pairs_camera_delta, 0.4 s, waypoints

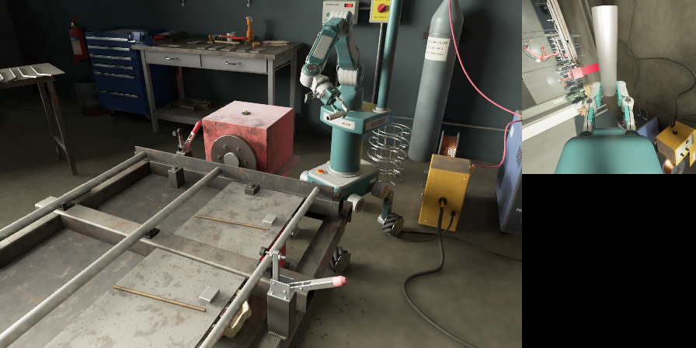R 295 -219 1343, 55 75 -37, -28 58 76, 20. Base. Camera 1460, -2 -89 -46

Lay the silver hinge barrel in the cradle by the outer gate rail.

position x=+0 y=+0 z=+0 rotation rx=-0.1 ry=+0.0 rz=+0.0 grip=-20 | base forward=+34 left=-101 turn_left=+2.7
